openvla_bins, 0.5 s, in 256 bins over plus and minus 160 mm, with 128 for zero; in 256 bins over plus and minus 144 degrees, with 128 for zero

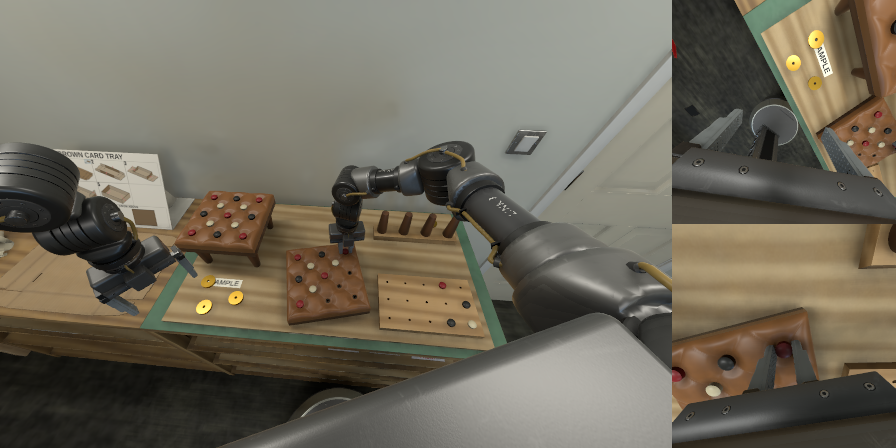R 34 89 819, 0 66 75, 99 -9 8, 23. L -367 139 496, 0 66 75, 71 -53 46, 110. Base. Head -16 49. Camera 749, 0 -66 -75

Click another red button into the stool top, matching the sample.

133 122 115 128 128 128 73 128 128 128 128 128 128 255 128 128 128 128 128
